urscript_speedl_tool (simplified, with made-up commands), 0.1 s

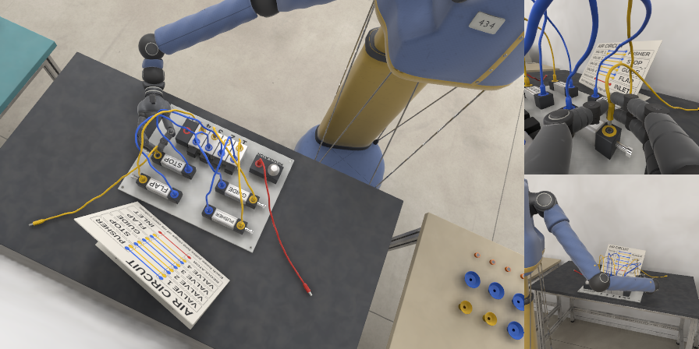R -245 1146 483, 10 10 -99, -99 -3 -10, 4, tips 0 -16 176, 15 7 178, -15 13 178. Base. Camera 1251, 10 94 32, 99 -10 0

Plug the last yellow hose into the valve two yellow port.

speedl(in_tool([0.000, 0.000, 0.000, 0.00, 0.00, 0.00]), a=5)
rq_move(255)
set_thumb([0.000, 0.000, 0.000])
set_index([0.000, 0.000, 0.000])
set_middle([0.000, 0.000, 0.000])
set_base([0.000, 0.000, 0.00])
